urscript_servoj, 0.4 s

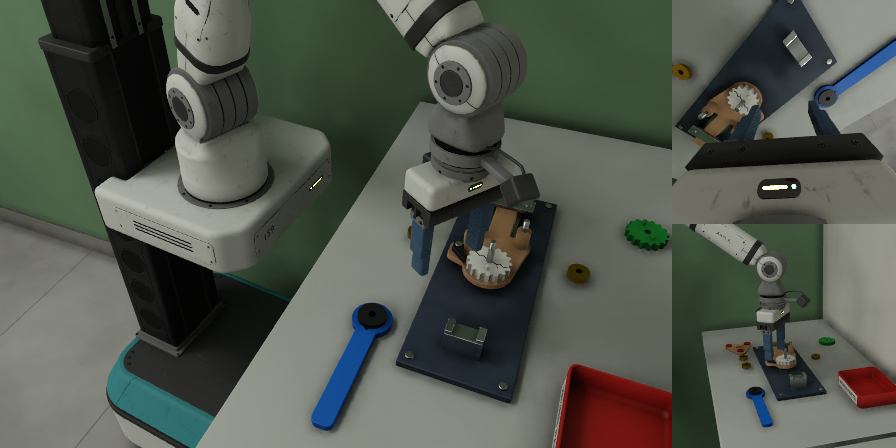R joints 17 14 111 -1 55 15, 499 -135 94, 0 -1 -100, -52 -86 1, 69. Torso joints 350. Base. Camera 629 -633 562, -37 66 -65, 88 48 -1
servoj([0.2933, 0.2454, 1.9386, -0.0126, 0.9550, 0.2551])
rq_move(95)
set_torso([0.350])
set_base([0.000, 0.000, 0.0000])

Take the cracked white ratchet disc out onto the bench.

servoj([0.1547, 0.2898, 1.8735, -0.0019, 0.9770, -0.1993])
set_base([0.000, 0.000, 0.0004])
